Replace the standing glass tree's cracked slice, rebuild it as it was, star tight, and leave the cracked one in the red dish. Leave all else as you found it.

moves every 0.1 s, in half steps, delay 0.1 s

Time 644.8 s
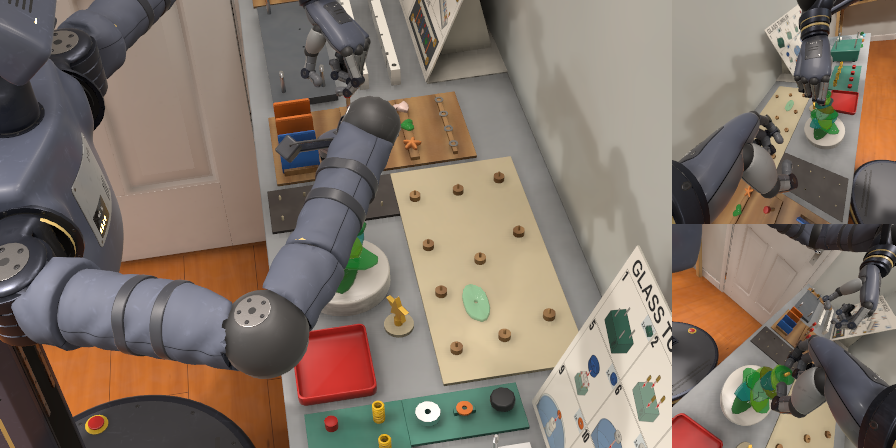C545 R483756522494600498472500596011t517528607i517566609m506543575r490540566l478539560e466720429 L481745567478594473422499562016t517474607i518432608m507456574r491459566l479461560e419729647

Rt501504497i502491495
Rt501507497m500500497r500500497
Rt501509497i502491497m500500497r500500497l501500497
Rm500500497
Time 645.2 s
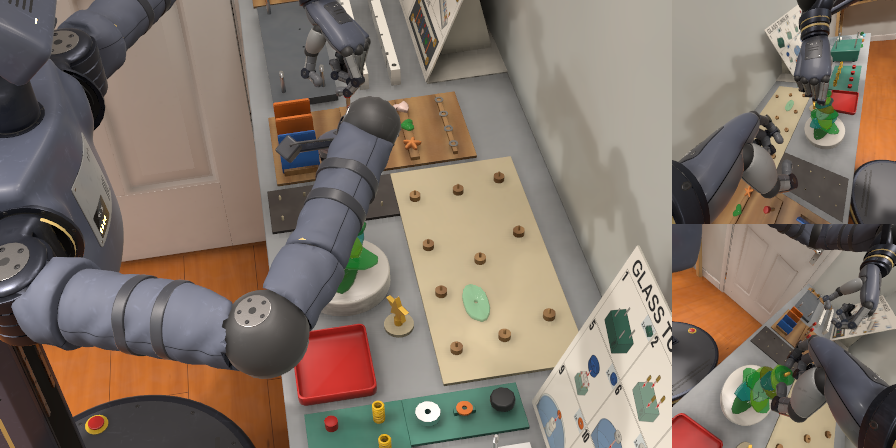C545 R483756522494600498472500596011t517528606i518564607m506543572r490540563l479539557e466720429 L481745567478594473422499562016t517474607i518432608m507456574r491459566l479461560e419729647

Rm500500497r500500497
Ri501490496m500500497r500500497l500500498
hold
R500498498m500500497r500501498l500500498
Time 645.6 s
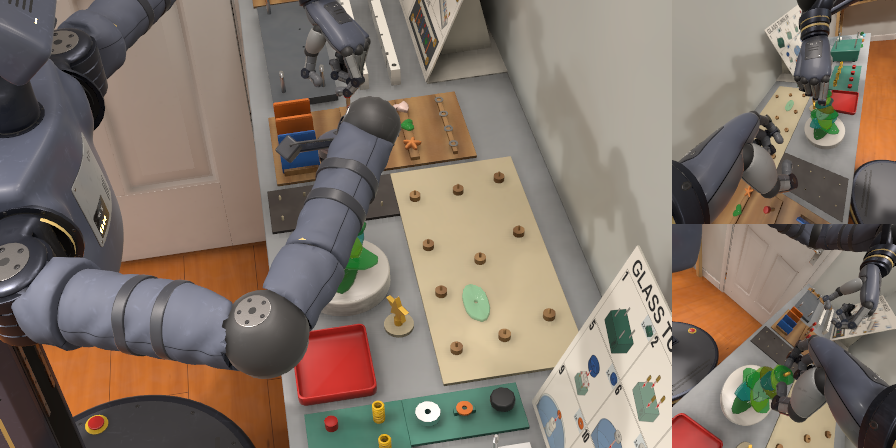C545 R483756522494600498472500596010t517528606i518564608m506543568r491540560l479539555e466720429 L481745567478594473422499562016t517474607i518432608m507456574r491459566l479461560e419729647

R500492498
R500486500m500500497r499501499l500501498
R498480500500498502500
R498474500m500501498r499501499
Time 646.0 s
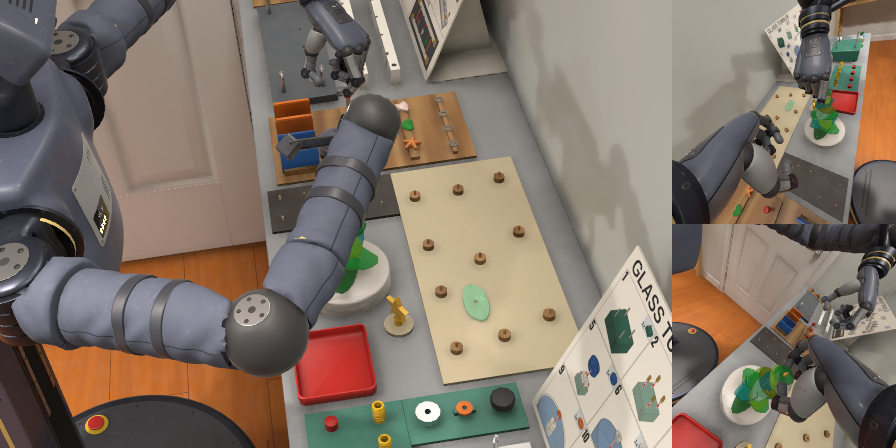C545 R483755522494600498472500596010t517528606i518564608m506543565r491540558l479539553e466719429 L481745567478594473422499562016t517474607i518432608m507456574r491459566l479461560e419729647

R500468500500500500500e496480499
R506466497m500502499r500501499l500501499
R521470495
R544488490500502500500
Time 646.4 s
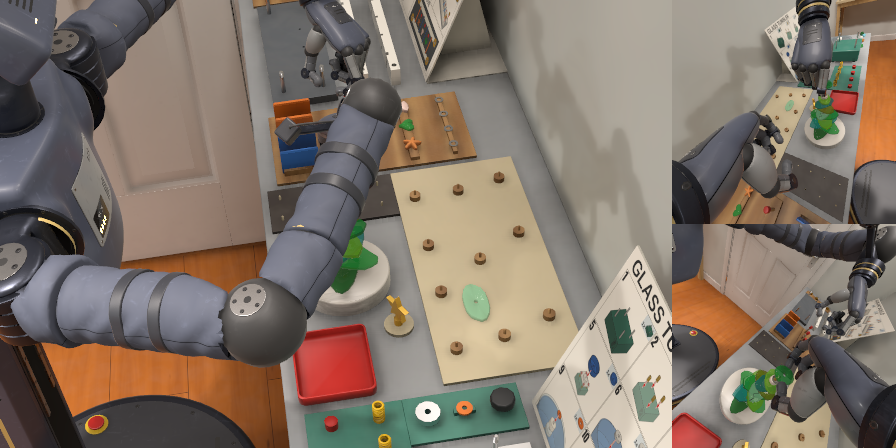C545 R484748522493600498471500596011t517528606i518564608m506545563r490541557l479540551e466716430 L481745567478594473422499562016t517474607i518432608m507456574r491459566l479461560e419729647

R573514480r500502499l500501500
R592546474500504500500e510528516
R599574473e513538522
R592596474500504500500e515548526
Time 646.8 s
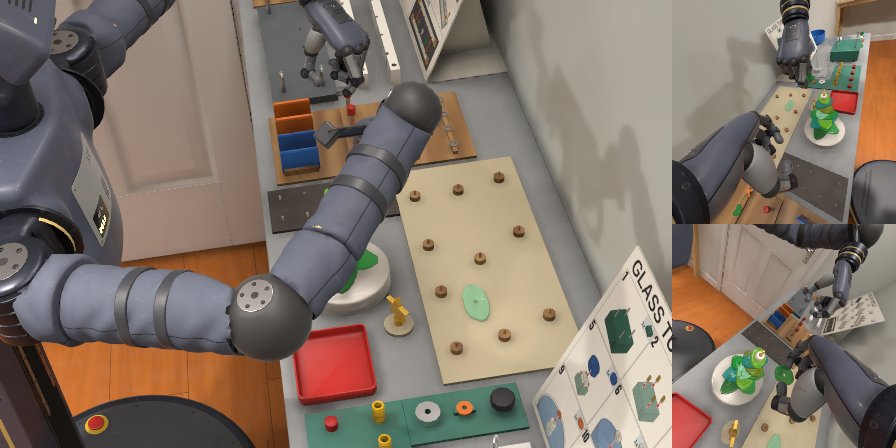C545 R498750518493600498473500596011t517528606i518564608m506545562r490543556l478542551e468719433 L481745567478594473422499562016t517474607i518432608m507456574r491459566l479461560e419729647

R580612479e512554528
R561622484500504498500e509558523
R542626490e503562519
R525612493e502554516
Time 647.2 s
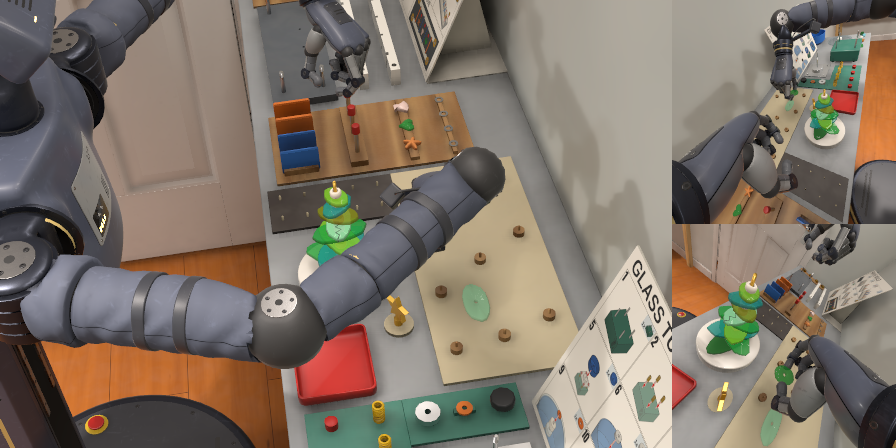C545 R516774514492600499476499597011t517528606i518564608m506545562r490543556l478542551e470730439 L481745567478594474422499562016t517474607i518432608m507456574r491459566l479461560e419729647

R513586496
R504558499 L498500500
R500534500
R500518500
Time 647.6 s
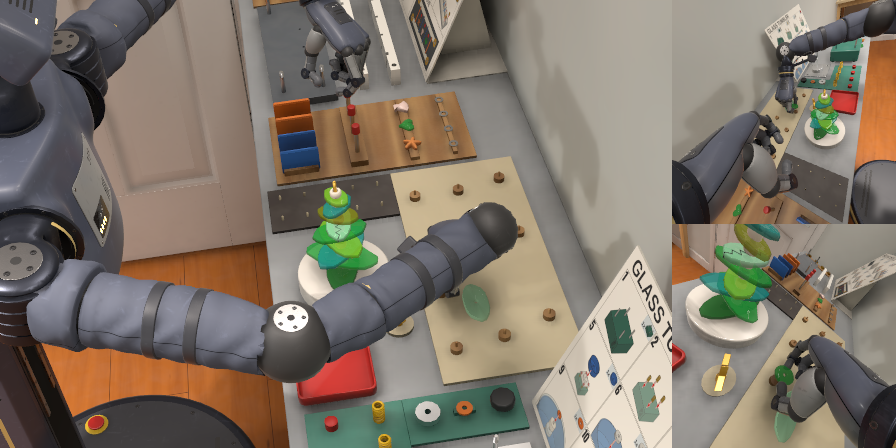C545 R519794512493600499476500597011t518528606i518564608m506545562r490543556l478542551e470740443 L481745567478594473422499562016t517474607i518432608m507456574r491459566l479461560e419729647

R500508500
R500502500500502500500
R500500500
hold
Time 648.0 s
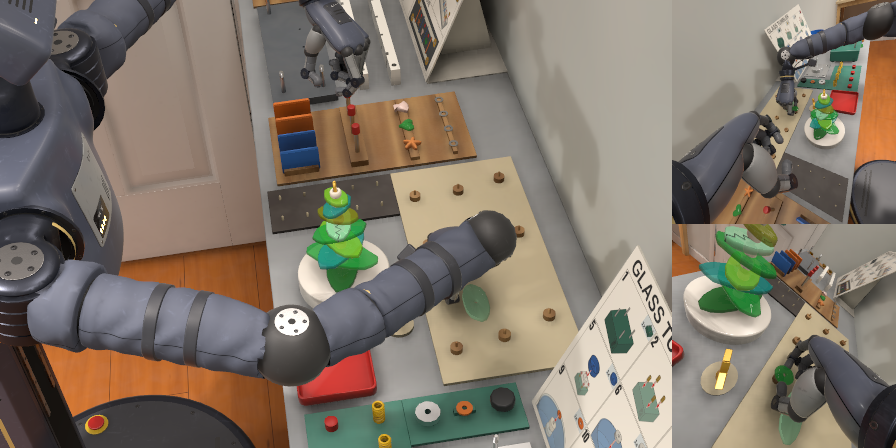C545 R519797512493600499476500597011t517528606i518564608m506545562r490543556l478542551e470742443 L481745567478594473422499562016t517474607i518432608m507456574r491459566l479461560e419729647

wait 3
R500502500
R500504500
R500506500
R500508500
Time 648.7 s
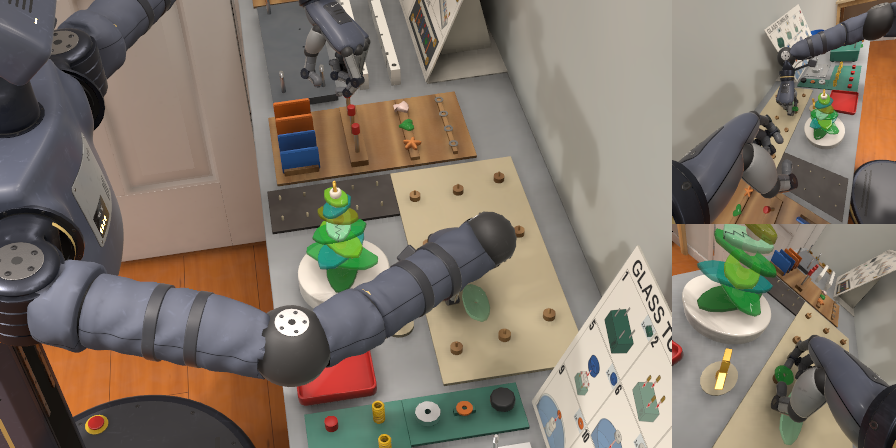C545 R519797513493600499477500597011t517528606i518564608m506545562r490543556l478542551e470742443 L481745567478594473422499562016t517474607i518432608m507456574r491459566l479461560e419729647

R498508500
R498508500
R500508500
R500508500
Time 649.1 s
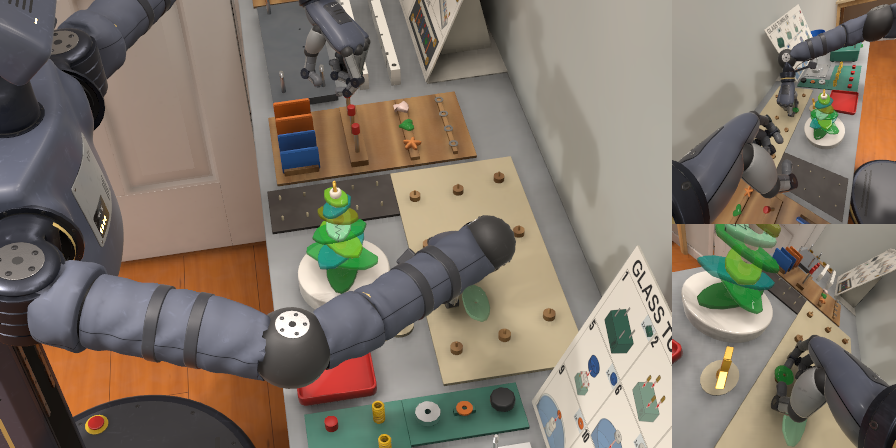C545 R519799513493600499477500597011t518528606i518564608m506545562r490543556l478542551e470743443 L481745567478594473422499562016t517474607i518432608m507456574r491459566l479461560e419729647

R500506500
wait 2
Rt500506498i501492497
Rt500502499i500497499
Rt500499500i500501500
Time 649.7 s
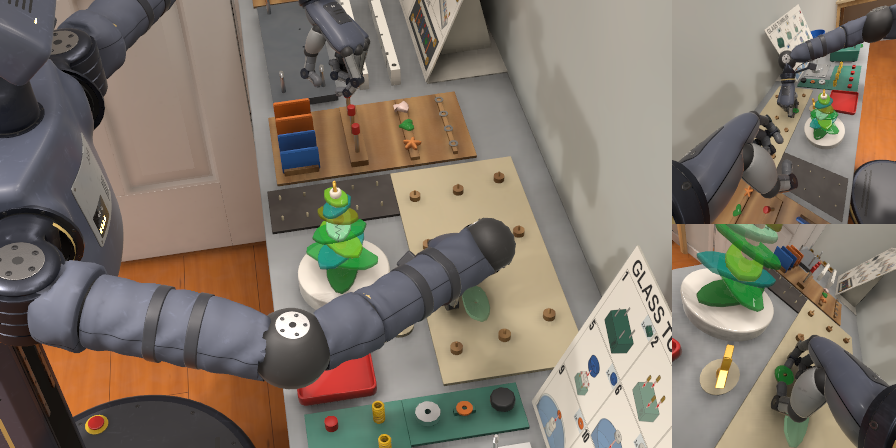C545 R519800513493600499477500597011t518528606i518564608m506545562r490543556l478542551e470744443 L481745567478594473422499562016t517474607i518432608m507456574r491459566l479461560e419729647

Rt500498500i500502500
Rt500496501i500503500
Rt500495501i500504499
Rt499491501i499508499m500499505r500498504l501498504
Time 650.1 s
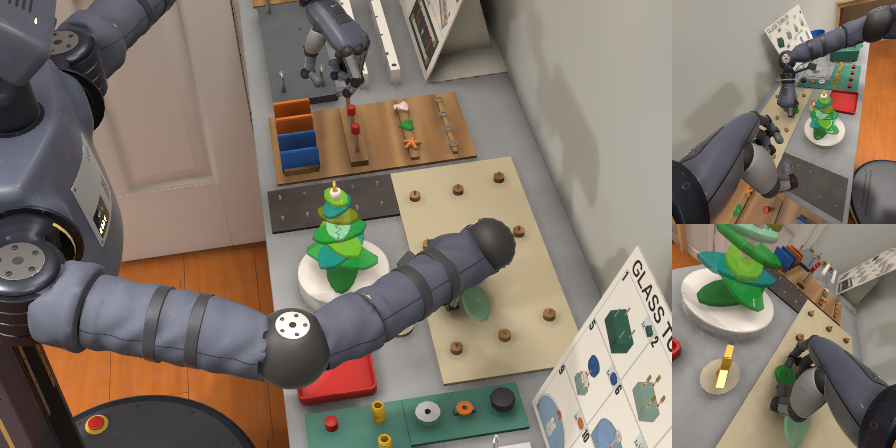C545 R519800513493600499477500597015t518526607i517567608m506545562r490543556l478542551e470744443 L481745567478594473422499562016t517474607i518432608m507456574r491459566l479461560e419729647

Rt499494500m500499506r500499504l500499503
Rt499497499i499504500m500500506r500498507l501498506
Rm500500506r500499504l500499503
R500496500m500499505r500500504l500500503
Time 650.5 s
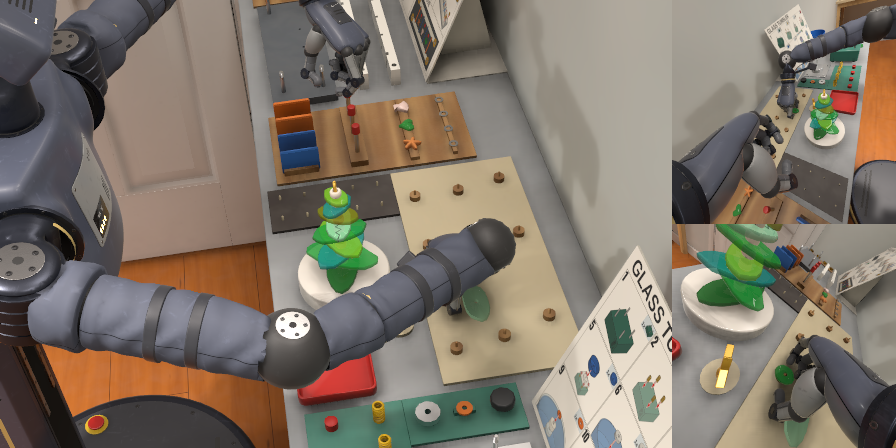C545 R519800513493600499477500597026t517519607i517574607m506544567r490542559l478540554e470744443 L481745567478594473422499562016t517474607i518432608m507456574r491459566l479461560e419729647

R500480500m500499504r500500502l500500502
R500458500m500499503r500500502
R496430499500510500500r500500502e497460475
R490406501500524500500m500500501r500500502l501500501e494440457
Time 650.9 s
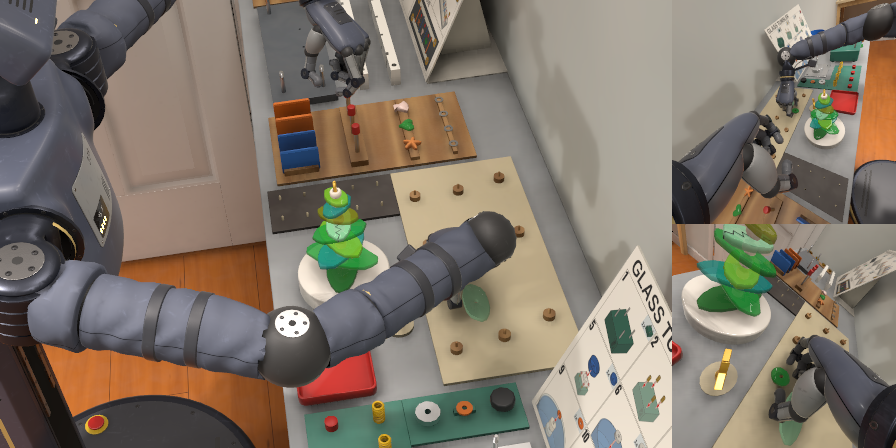C545 R519796513493600499477500597025t517519607i516575607m506544573r490541564l478540558e470742443 L481745567478594473422499562016t517474607i518432608m507456574r491459566l479461560e419729647

R477388503500546500500r500499501e487434436
R463380507500564500500e476426426
R448382513500570500500l500500501e467410431 Le501502496
R435392517500572500500e463398448
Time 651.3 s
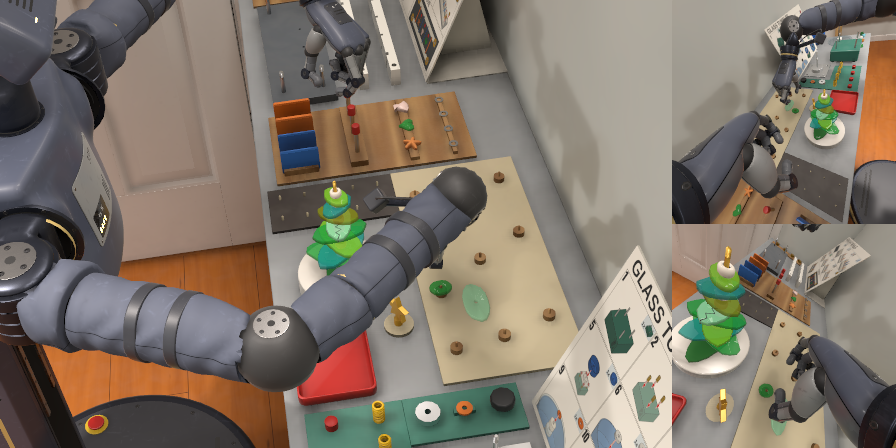C545 R515772514493600500509500600025t517519606i516575607m506543574r490540566l479540559e467727430 L481745567478594473422499562016t517474607i518432608m507456574r491459566l479461560e419729647

R423408520500570502500e459394464
R416422521502566502500e456394480
R412442522502562502500e460404499
R414460521500558502500
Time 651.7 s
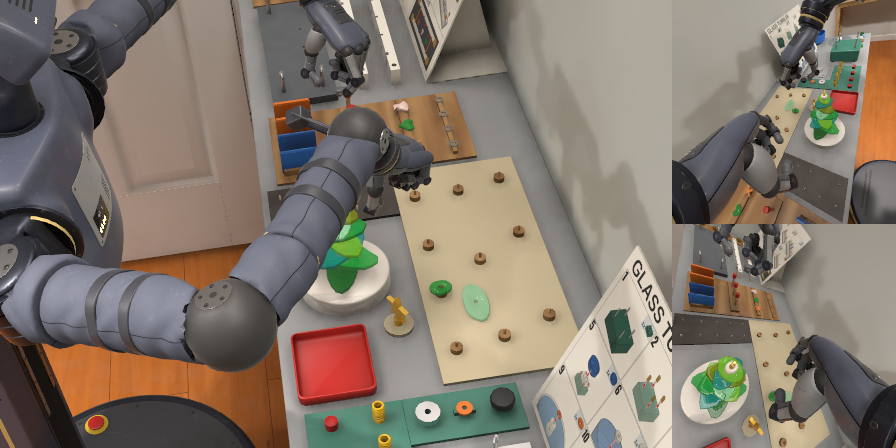C545 R499752518495600504558500582025t517519606i516575607m506543574r490540566l479539560e458704421 L481745567478594473422499562016t517474607i518432608m507456574r491459566l479461560e419729647

R431484517500544502500
R454508512500526500500
R477532507500512502500
R494550503
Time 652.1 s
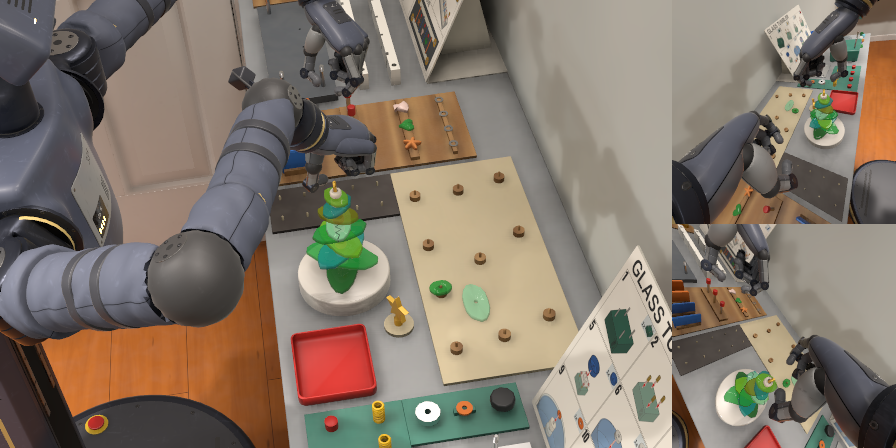C545 R485747521496600505580500560025t517519606i516575607m506543574r490540566l479539560e453691424 L481745567478594473422499562016t517474607i518432608m507456574r491459566l479461560e419730647

R500554500
R500546500e510512503
R498530500
R498514500
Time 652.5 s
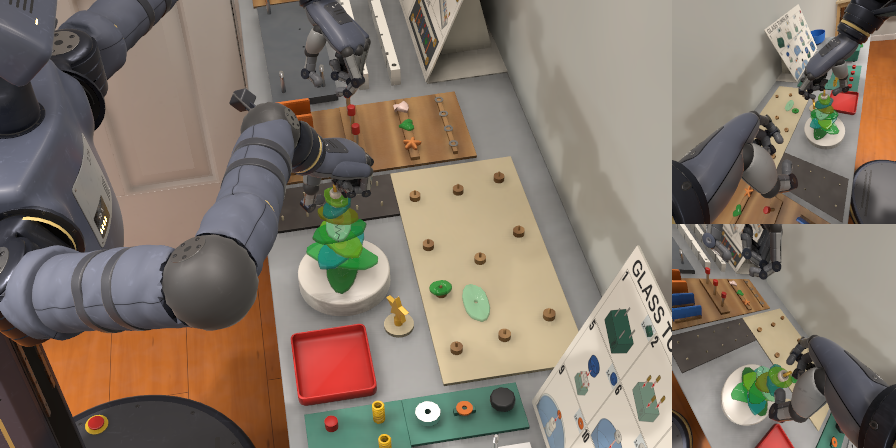C545 R483757522496600505582501557025t517519606i516575607m506543574r490540566l479539560e456694426 L481745567478594473422499562016t517474607i518432608m507456574r491459566l479461560e419730647

R500506500
hold
hold
hold
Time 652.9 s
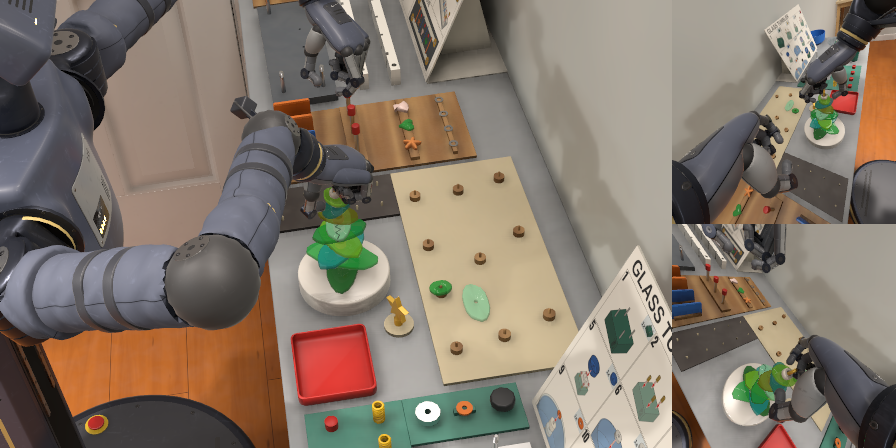C545 R483760522496600505582500557025t517519606i516575607m506543574r490540566l479539560e456695426 L481745567478594473422499562016t517474607i518432608m507456574r491459566l479461560e419729647

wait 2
Rt500501500i500499500
Rt501510500i501490501
Rt501511500i501488501
Ri502489500
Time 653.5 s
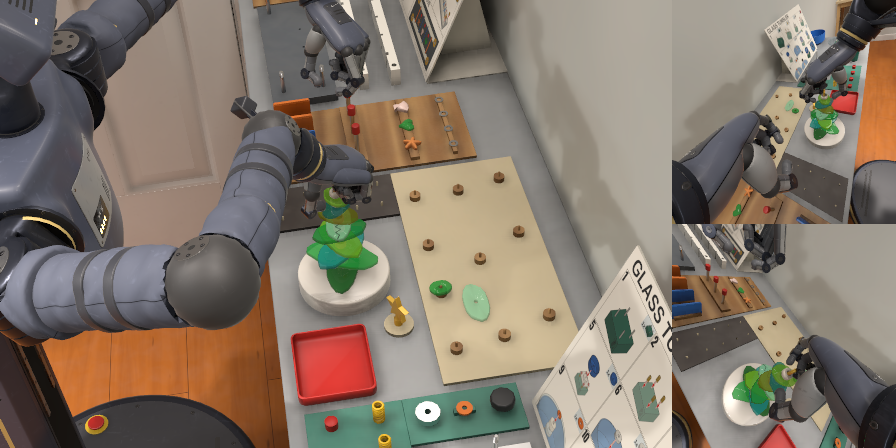C545 R483760522496600505582501557024t517520606i516574607m506543574r490540566l479539560e456695426 L481745567478594473422499562016t517474607i518432608m507456574r491459566l479461560e419730647

Rt500501500i500499499
Rt500500498i501496497m500500499r500500499l500500499
Rt500504497i501493496m500500497r500500497l500500497
Rt500506497i501491496l501500497
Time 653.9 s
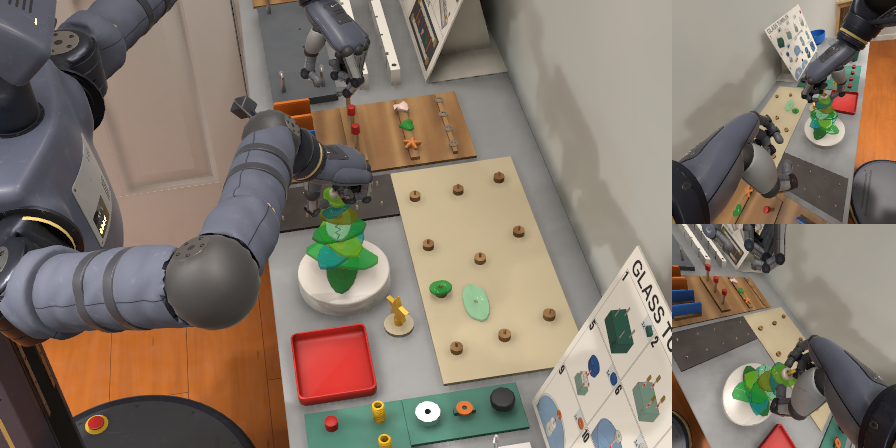C545 R483760522496600505582500557015t517525607i517567608m506544574r490540566l479539560e456695426 L481745567478594473422499562016t517474607i518432608m507456574r491459566l479461560e419729647

Rm500500497r500500497
Rt501509497i502489496m500500497r500500497l501501498
Rm500500497l500500498
Rm500500497r500500497l500500498
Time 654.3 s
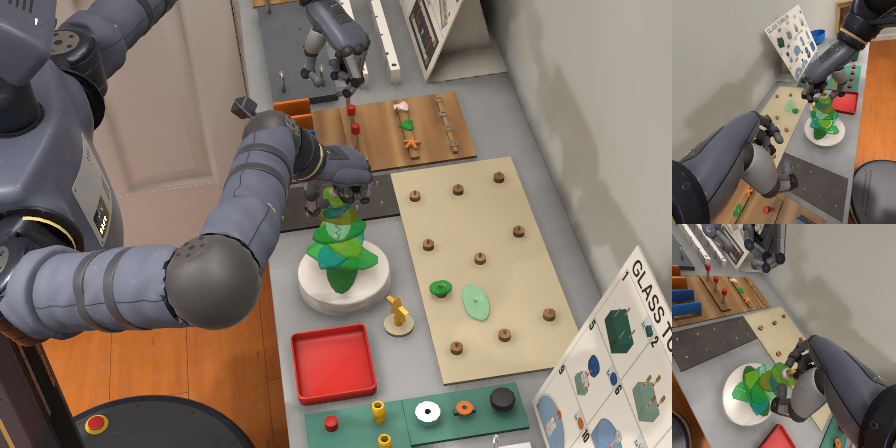C545 R483760522496600505582501557013t517526606i517566607m506544570r490540562l479540556e456695426 L481745567478594473422499562016t517474607i518432608m507456574r491459566l479461560e419729647

Rm500500497r500500497l500500498
hold
R498496500500502498500t501508497m500500497r500501498l500501498
R498492500
